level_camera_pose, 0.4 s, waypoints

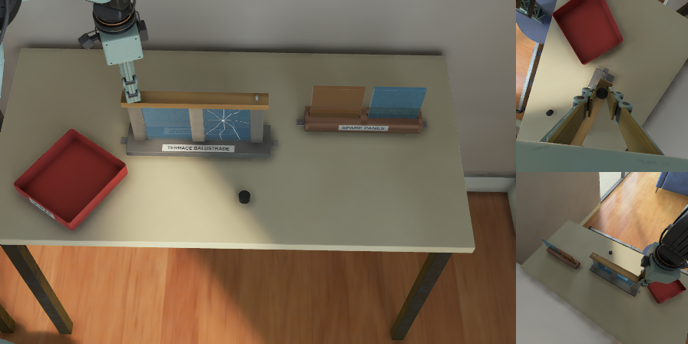R -291 1385 1081, 0 100 0, -29 0 96, 28. Camera 1614, 1 85 52, 100 -1 0
R427846520500600500471500596028

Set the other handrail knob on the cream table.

R427847520500600500419500558023
